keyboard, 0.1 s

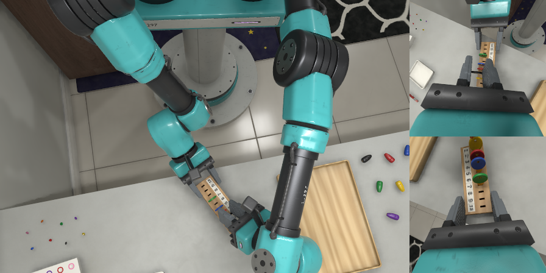R 5 975 125, 49 58 -65, -80 0 -60, 50. L 57 881 49, -64 58 49, 75 35 56, 24. Camera 1007, 0 97 25, 100 0 0

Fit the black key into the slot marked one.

R> x10 L> d6 s7 x6
